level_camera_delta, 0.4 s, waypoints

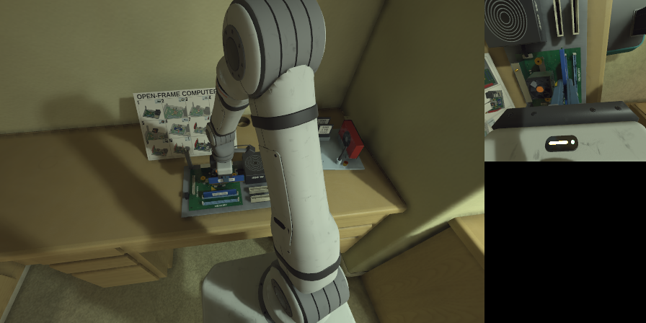R -60 638 453, 0 100 0, 11 0 -99, 6. Camera 778, 0 77 64, 100 0 0

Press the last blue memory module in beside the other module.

R474553467500499500494
